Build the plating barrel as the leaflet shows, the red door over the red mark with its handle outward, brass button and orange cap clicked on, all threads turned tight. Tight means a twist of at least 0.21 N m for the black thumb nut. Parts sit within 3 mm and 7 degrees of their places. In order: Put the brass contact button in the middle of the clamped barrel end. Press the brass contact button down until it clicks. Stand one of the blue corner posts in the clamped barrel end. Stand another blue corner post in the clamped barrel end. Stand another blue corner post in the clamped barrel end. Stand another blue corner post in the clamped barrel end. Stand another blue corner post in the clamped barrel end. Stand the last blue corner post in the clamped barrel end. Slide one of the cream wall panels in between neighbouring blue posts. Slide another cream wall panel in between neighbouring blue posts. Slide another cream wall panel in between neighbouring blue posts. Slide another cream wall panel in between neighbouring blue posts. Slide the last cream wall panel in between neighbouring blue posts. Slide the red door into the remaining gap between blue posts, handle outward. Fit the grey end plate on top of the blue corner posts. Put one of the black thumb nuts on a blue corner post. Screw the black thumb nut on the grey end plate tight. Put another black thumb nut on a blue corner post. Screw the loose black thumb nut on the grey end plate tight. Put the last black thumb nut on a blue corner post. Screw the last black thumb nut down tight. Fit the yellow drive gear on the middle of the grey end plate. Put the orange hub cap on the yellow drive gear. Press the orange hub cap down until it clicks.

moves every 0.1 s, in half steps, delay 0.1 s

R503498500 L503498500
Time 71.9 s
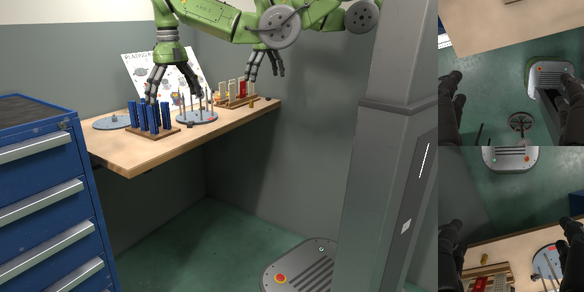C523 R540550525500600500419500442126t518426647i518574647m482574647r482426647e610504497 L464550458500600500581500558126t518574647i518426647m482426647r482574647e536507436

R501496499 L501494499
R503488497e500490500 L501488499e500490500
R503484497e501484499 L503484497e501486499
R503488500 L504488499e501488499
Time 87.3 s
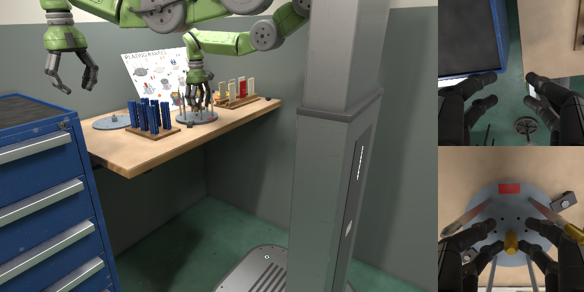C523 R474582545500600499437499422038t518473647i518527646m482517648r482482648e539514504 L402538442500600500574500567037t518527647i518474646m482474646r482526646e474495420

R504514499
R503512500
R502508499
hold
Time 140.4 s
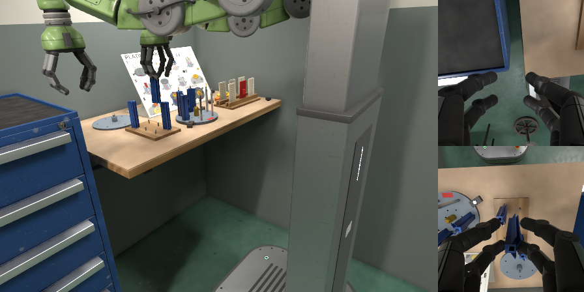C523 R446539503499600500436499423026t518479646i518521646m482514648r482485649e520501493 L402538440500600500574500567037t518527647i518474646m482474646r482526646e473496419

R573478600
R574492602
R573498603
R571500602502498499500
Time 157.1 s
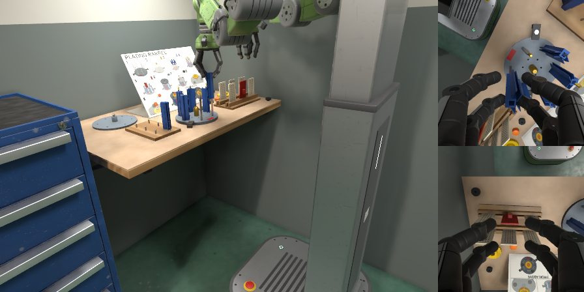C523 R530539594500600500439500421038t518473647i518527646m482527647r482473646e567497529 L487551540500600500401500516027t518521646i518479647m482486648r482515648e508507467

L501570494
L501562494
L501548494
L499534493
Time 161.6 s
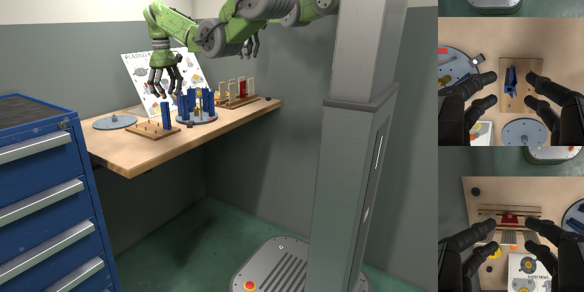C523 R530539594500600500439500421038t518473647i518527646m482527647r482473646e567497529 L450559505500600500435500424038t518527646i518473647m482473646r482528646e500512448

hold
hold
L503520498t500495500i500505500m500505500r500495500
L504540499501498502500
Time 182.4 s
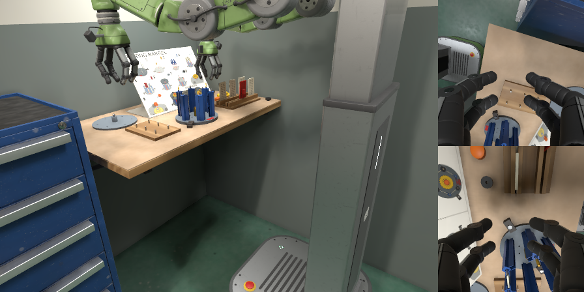C523 R486558585499600499576500435049t518468647i518533646m482532647r482469647e545499535 L423538466501600500409501542038t518527646i518473646m482474646r482527647e490500438

R569504565502502499500e521492527
R549504545502502499500e513492520
R530500528e507496512
R514500512e502500506
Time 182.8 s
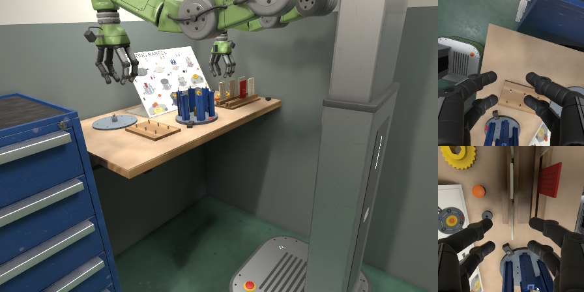C523 R500559599499600499575500434049t518468647i518532646m482532647r482468647e551498540 L423538466501600500409501542038t518527646i518473646m482474646r482527647e491500438

Re500498503
hold
hold
hold
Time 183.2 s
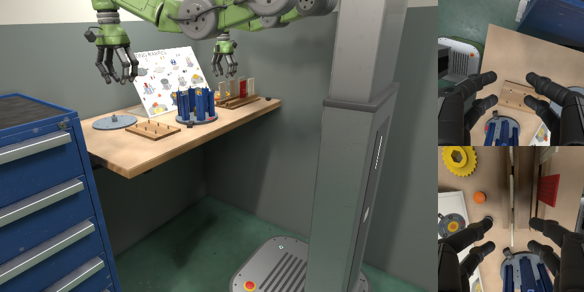C523 R502559601500600500575500434049t518468647i518532646m482532647r482468647e551498541 L423538466501600500409501542038t518527646i518473646m482474646r482527647e491500438

hold
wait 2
R500498497
hold
hold
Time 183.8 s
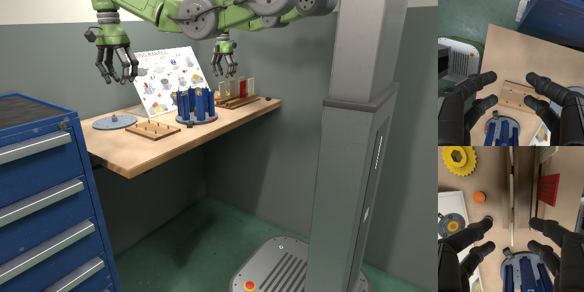C523 R502559600500600500575500434049t518468647i518532646m482532647r482468647e551498541 L423538466501600500409501542038t518527646i518473646m482474646r482527647e491500438

hold
R503514498500502500500
R505528496
R503536495500502500500
R502532499
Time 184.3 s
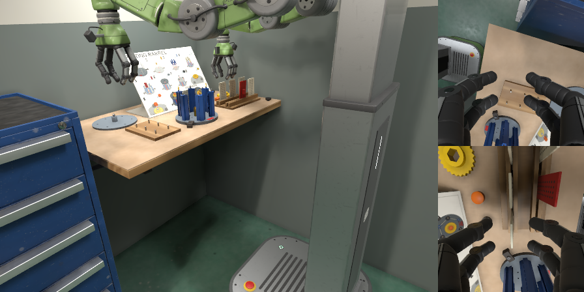C523 R502562600500600499575500434049t518468647i518532646m482532647r482468647e551499540 L423538466501600500409501542038t518527646i518473646m482474646r482527647e491500438

R500530497
R502524499
R503516498
hold
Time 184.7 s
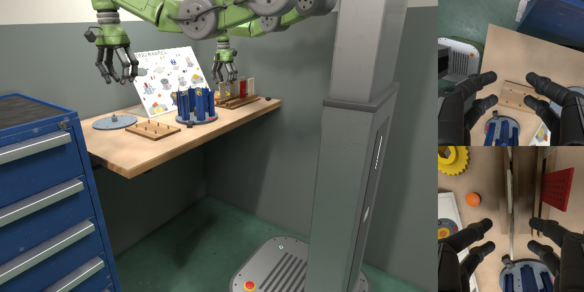C523 R502569600500600500574500433049t518468647i518532646m482532647r482468647e551501540 L423538466501600500409501542038t518527646i518473646m482474646r482527647e491500438

hold
hold
Rm500495501r500505501
hold
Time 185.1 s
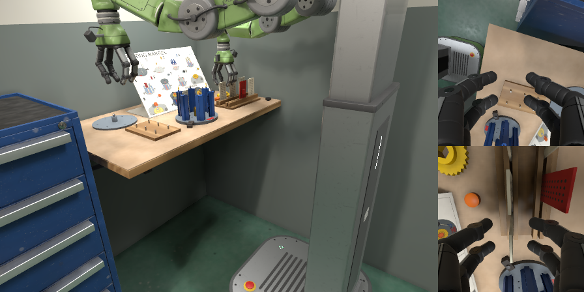C523 R502570600500600500574500433049t518468647i518532646m482532647r482468647e551502540 L423538466501600500409501542038t518527646i518473646m482474646r482527647e491500438

Rm500494501r500506501
Rm500493500r500507500
Rm500493499r500507499
Rm500492499r500508499
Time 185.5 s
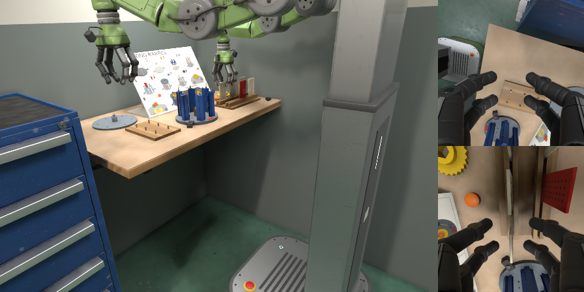C523 R502570600500600500574500433049t518468647i518532646m482525648r482475648e551502540 L423538466501600500409501542038t518527646i518473646m482474646r482527647e491500438

Rm500493499r500507499
Rm500493499r500507499
Rm500493499r500507499
Rm500493499r500507499
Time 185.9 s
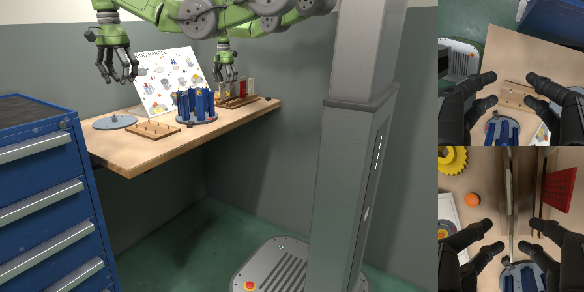C523 R502570600500600500574500433049t518468647i518532646m482516647r482484647e551502540 L423538466501600500409501542038t518527646i518473646m482474646r482527647e491500438

Rm500493499r500507499
Rm500493499r500507499
R502496499m500493498r500507498
R502490499
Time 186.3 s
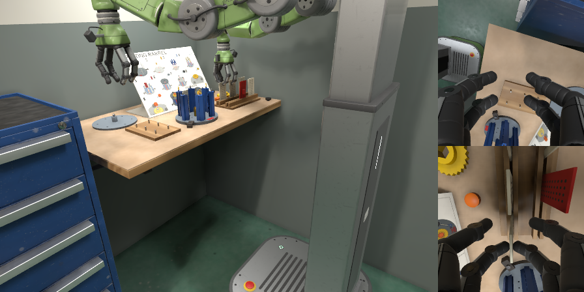C523 R502570600500600500574500433049t518468647i518532646m482509646r482491646e551502540 L423538466501600500409501542038t518527646i518473646m482474646r482527647e491500438

R502482499m500492497r500508497
R500462497
R498440494500498500500m500492497r500508497
R486416483500492500500m500491497r500509497
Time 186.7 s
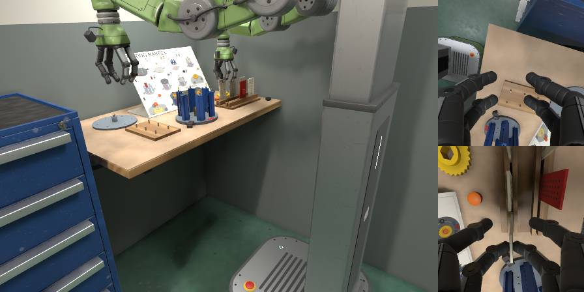C523 R502564600500600500575500433048t518468647i518532646m482508645r482492645e551500540 L423538467501600500409501542038t518527646i518473646m482474646r482527647e491500438

R473402466500482500500m500491496r500509496
R452396443500468500500m500490495
R433400423499456498500
R422422409499446498500
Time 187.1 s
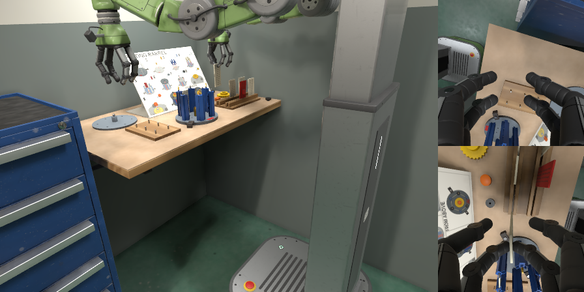C523 R495545592499600501584501447048t518468647i518532646m482508645r482492646e549494537 L424538466501600500409501542038t518527646i518473646m482474646r482527647e491500438

R417446402499442498500
R415474399499442498500
R414490402497444500500
R416498401498444501500
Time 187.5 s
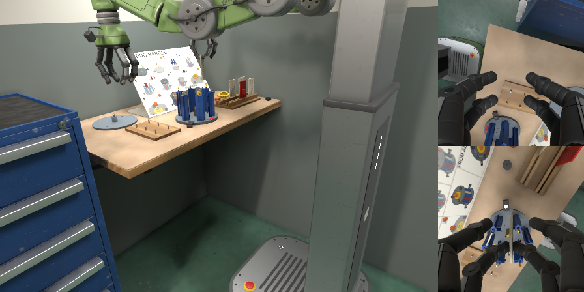C523 R477535572501600500599499484048t518468647i518532646m482508645r482492645e542486530 L423538466501600500409501542038t518527646i518473646m482474646r482527647e490500438

R418498404498444501500
R425498412498448501500
R436498423498454501500
R454502445500466503500
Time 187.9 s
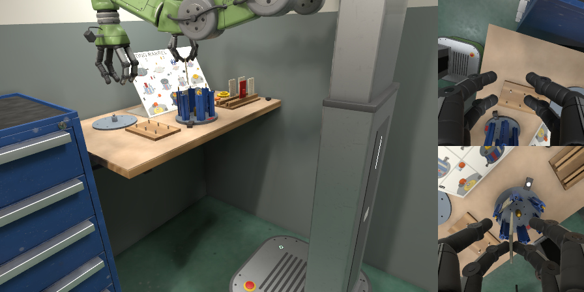C523 R460535553501600500597499523048t518468647i518532646m482508645r482492645e532483524 L423538466501600500409501542038t518527646i518473646m482474646r482527647e491500438

R473508466500480503500
R490516485
R499522496498498501500
R504518502
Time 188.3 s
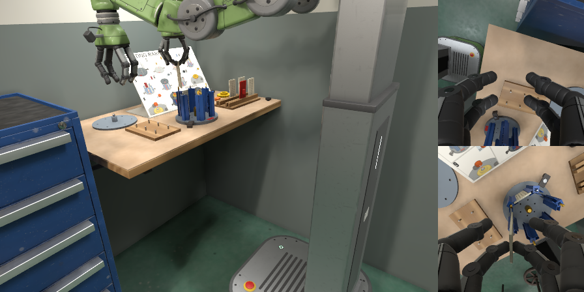C523 R454538546501600500594499535048t518468647i518532646m482508645r482492645e527483521 L423538466501600500409501542038t518527646i518473646m482474646r482527647e491500438

hold
R503498500501500502500
hold
R504500499
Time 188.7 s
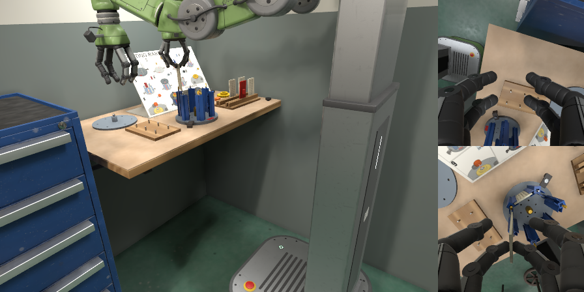C523 R454540546500600500593500536048t518468647i518532646m482508645r482492645e527484521 L423538466501600500409501542038t518527646i518473646m482474646r482527647e491500438

R506504501500498503500
R506510501498496504500
R506514501498496504500
R504516499
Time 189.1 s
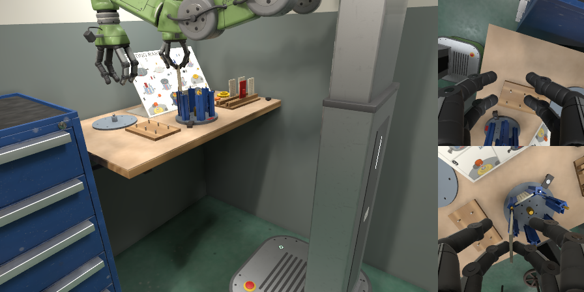C523 R455541546498600499593502537048t518468647i518532646m482508645r482492645e528485521 L423538466501600500409501542038t518527646i518473646m482474646r482527647e491500438

R503516500498498501500
R503514500
R503510500
hold
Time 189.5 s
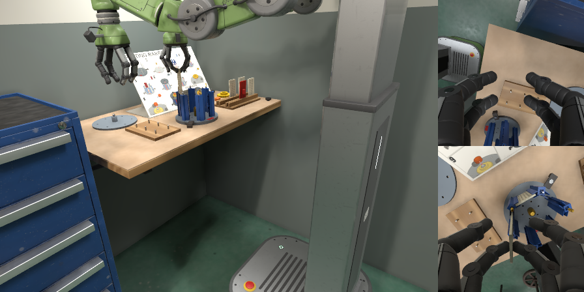C523 R455545546498600498592503538048t518468647i518532646m482508645r482492645e529487521 L423538466501600500409501542038t518527646i518473646m482474646r482527647e491500438

R503498500
hold
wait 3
R504498502
hold
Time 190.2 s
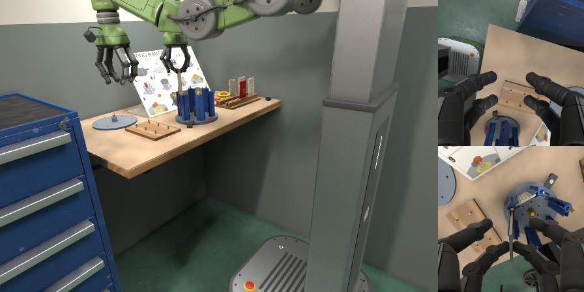C523 R455545546498600498592503538048t518468647i518532646m482508645r482492645e529488521 L423538466501600500409501542038t518527646i518473646m482474646r482527647e491500438

hold
hold
R504520499500502500500e500500500 Le497502502
R504544499
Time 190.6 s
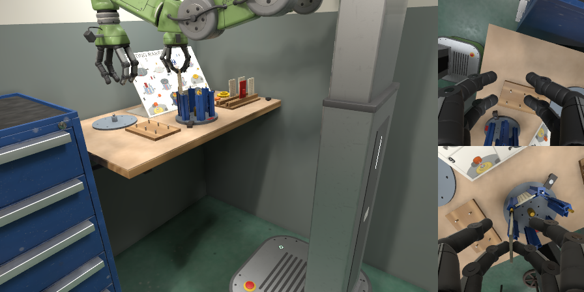C523 R455545547498600498592503538048t518468647i518532646m482508645r482492645e529488521 L423538466501600500409501542038t518527646i518473646m482474646r482527647e491500438

R504564499500502500500
R501570502501502502500
R503574500
R503568500
